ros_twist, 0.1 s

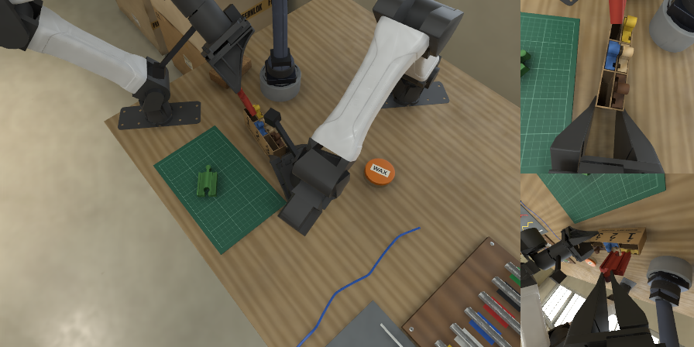R 127 -105 148, 36 56 -75, -81 -22 -55, 11. L 216 -26 29, -56 -28 -78, -44 90 -1, 32. Camera 594 -69 647, -48 0 -88, 7 100 -4

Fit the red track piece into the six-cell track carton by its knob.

right_twist: {linear: {x: -0.005, y: -0.001, z: -0.048}, angular: {x: 0.00, y: 0.00, z: 0.00}}
right_gripper: {position: 0.009}
left_twist: {linear: {x: 0.000, y: 0.000, z: 0.000}, angular: {x: 0.00, y: 0.00, z: 0.00}}
left_gripper: {position: 0.031}
